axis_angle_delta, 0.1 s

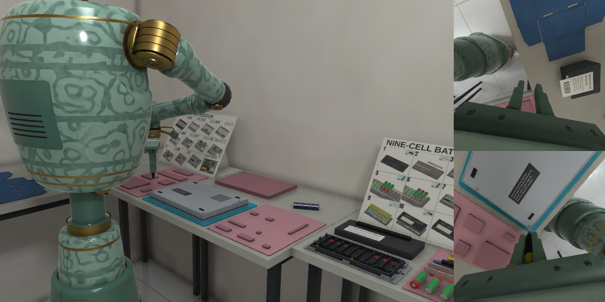R 337 11 120, 1 0 -100, -86 -51 -1, 12. L 264 387 199, 1 0 -100, 76 64 1, 22. Base. Camera -785 -831 506, 88 42 -22, 43 -90 1

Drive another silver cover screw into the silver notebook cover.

right position: 0.0 0.0 -0.6; rotation: -0.54 0.84 -0.02 0.5; gripper: 0.0
left position: 0.0 0.0 0.0
base: 0.0 0.0 0.0
